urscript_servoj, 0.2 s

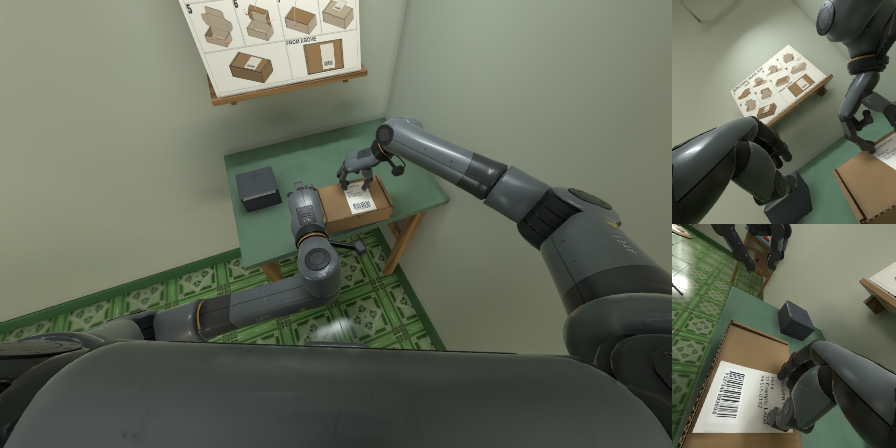R joints 55 38 -59 80 91 -56 -43, 607 -41 887, 1 1 -100, 13 99 1, 40, tips 16 17 125, 26 75 126, 6 72 125, -13 40 67. L joints 13 32 -66 119 -55 -92 88, 467 84 977, 63 21 -74, -70 -24 -67, 19, tips 16 -29 123, 25 -65 125, 6 -65 125, -13 -40 66. Torso joints 706. Base. Head 2 58. Camera 114 1 1446, 53 2 -85, 3 -100 0
servoj([0.9520, 0.6693, -1.0217, 1.4034, 1.5850, -0.9818, -0.7578]) # right
rq_move(149) # right
set_thumb([0.016, 0.017, 0.125]) # right
set_index([0.026, 0.075, 0.126]) # right
set_middle([0.006, 0.072, 0.125]) # right
set_ring([-0.013, 0.040, 0.067]) # right
servoj([0.2185, 0.5631, -1.1536, 2.0796, -0.9612, -1.6143, 1.5310]) # left
rq_move(204) # left
set_thumb([0.016, -0.029, 0.123]) # left
set_index([0.025, -0.065, 0.125]) # left
set_middle([0.006, -0.065, 0.125]) # left
set_ring([-0.013, -0.040, 0.066]) # left
set_torso([0.706])
set_base([0.000, 0.000, 0.0000])
set_head([0.0317, 1.0156])

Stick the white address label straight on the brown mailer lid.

servoj([0.9433, 0.6538, -1.0344, 1.3740, 1.5829, -0.9797, -0.7742]) # right
rq_move(145) # right
set_thumb([0.016, 0.019, 0.124]) # right
set_index([0.026, 0.079, 0.126]) # right
set_middle([0.006, 0.074, 0.126]) # right
servoj([0.2222, 0.5611, -1.1487, 2.0723, -0.9538, -1.6105, 1.5310]) # left
rq_move(203) # left
set_thumb([0.016, -0.030, 0.123]) # left
set_index([0.025, -0.064, 0.124]) # left
set_ring([-0.013, -0.041, 0.066]) # left
set_torso([0.705])
set_base([0.000, 0.000, 0.0002])
set_head([0.0299, 1.0146])
